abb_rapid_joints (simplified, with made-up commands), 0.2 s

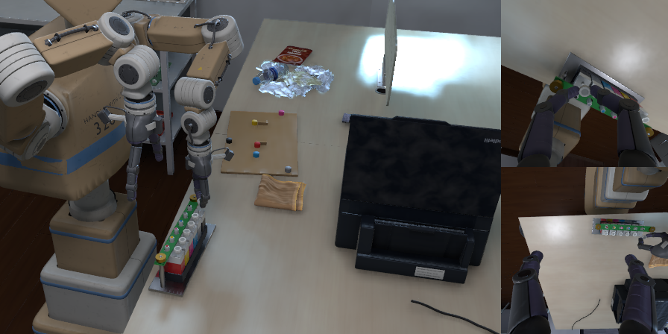R joints 153 36 -112 125 -75 49 86, 280 -249 385, 0 0 -100, 0 100 0, 126, tips 0 -74 146, 0 74 147. L joints 102 -8 -108 98 -70 7 -41, 305 23 135, 0 0 -100, 55 -84 0, 14, tips 0 16 146, 0 -15 147. Torso joints 500. Base. Camera 728 -1227 1094, -19 82 -55, 97 24 2
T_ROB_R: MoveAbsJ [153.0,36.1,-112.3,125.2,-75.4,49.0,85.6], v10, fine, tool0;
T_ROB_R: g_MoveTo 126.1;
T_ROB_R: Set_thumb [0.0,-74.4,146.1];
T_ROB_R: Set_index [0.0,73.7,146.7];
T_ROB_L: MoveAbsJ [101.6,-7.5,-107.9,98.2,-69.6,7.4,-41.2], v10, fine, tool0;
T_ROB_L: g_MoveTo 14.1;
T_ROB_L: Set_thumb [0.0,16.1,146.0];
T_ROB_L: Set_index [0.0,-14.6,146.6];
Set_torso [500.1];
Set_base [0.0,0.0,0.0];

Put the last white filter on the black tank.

T_ROB_R: Set_index [0.0,73.6,146.8];
T_ROB_L: MoveAbsJ [101.0,-7.3,-108.0,99.3,-69.4,6.4,-40.4], v30, fine, tool0;
T_ROB_L: g_MoveTo 0.1;
T_ROB_L: Set_thumb [0.0,11.6,144.4];
T_ROB_L: Set_index [0.0,-8.3,144.7];
Set_base [0.0,-0.2,0.0];
